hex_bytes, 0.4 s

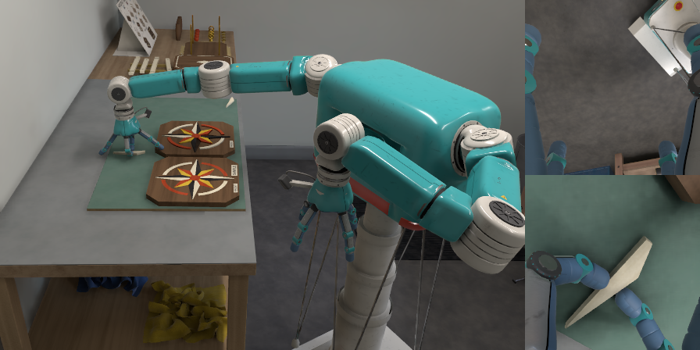R -378 781 1457, 9 100 1, 9 0 -100, 12, tips 0 -13 111, 96 0 108, 0 13 111, -94 0 110. L 154 595 809, 0 100 0, -54 0 84, 126, tips 0 73 123, 73 0 123, 0 -73 123, -73 0 123. Base. Camera 793, 3 50 87, 100 -5 0

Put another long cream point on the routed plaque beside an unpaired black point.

8017FF804800800800FFF8008097E97DF8008198007E37E082280081C800800800800800800000800800800800800800800800800800800800800800800
